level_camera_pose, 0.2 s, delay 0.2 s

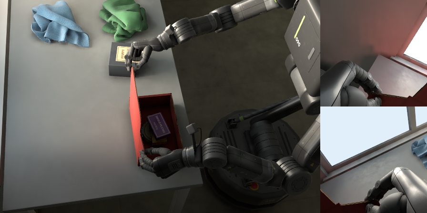R -20 1100 830, -39 57 -72, -88 0 48, 0, tips 14 39 124, 23 51 125, 7 56 126, -9 40 58, -21 39 53. L 33 1102 508, -60 57 56, 68 -1 73, 0, tips 14 -40 124, 23 -52 124, 7 -56 126, -10 -41 58, -21 -40 52. Base. Camera 2057, 6 85 52, 100 -7 0
R495775458461557428412500548000t500500500i500500500m500500500r500500500l500500500 L508776377440557556568499573000t500500500i500500500m500500500r500500500l500500500 B500500500

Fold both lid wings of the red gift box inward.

R500775456441557443431500572001t502511496i499495497m499492496r499501499l500501499 L513776380425556536543500590000t503489496i499504499m499510495r499499499l500498498
